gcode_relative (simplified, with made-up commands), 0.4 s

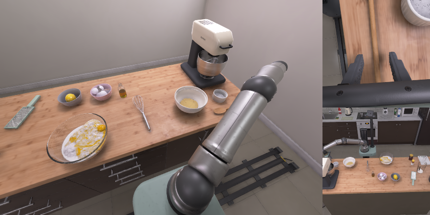R 345 -551 48, 1 36 -93, 100 -3 0, 44. Base. Camera 6 124 612, 62 -22 -76, -34 -94 0

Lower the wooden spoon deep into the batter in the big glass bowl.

G91 G1 X-0.3 Y-3.1 Z-15.1 A-6.4 B0.2 C0.0 S37.8
